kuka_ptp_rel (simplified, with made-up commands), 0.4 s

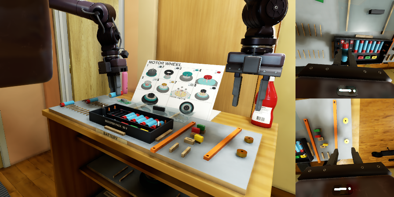R joints 132 57 -138 102 -74 18 129, 474 -351 157, 0 0 -100, 0 -100 0, 40. L joints 104 37 -110 105 -67 12 160, 467 101 112, -1 -17 -99, 1 -99 17, 17. Torso joints 798. Base. Camera -25 -410 280, 78 57 -26, 59 -80 3

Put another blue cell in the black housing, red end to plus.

R: PTP_REL {A1 0.10, A2 -0.04, A3 0.07, A4 0.12, A5 -0.11, A6 0.03, A7 0.12}
L: PTP_REL {A1 -6.60, A2 -5.70, A3 -0.78, A4 -2.42, A5 5.53, A6 -5.69, A7 2.71}
L: GRIP(0.0)
